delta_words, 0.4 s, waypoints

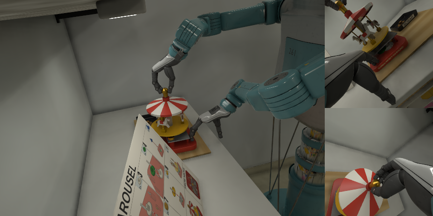R -29 296 759, -1 100 0, -88 -1 48, 19, tips 13 29 124, 24 62 125, 6 62 124. L 112 502 730, -16 99 -3, 97 17 15, 96, tips 15 12 123, 24 -106 124, 7 -107 125. Base. Camera 1338, -6 44 90, 99 13 0

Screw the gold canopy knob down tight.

R left 1 cw 13 close 15t504512497i499495498m500498499 L right 1 down 3 tipright 1 close 1t500499500i500500500m500504501 B500500500
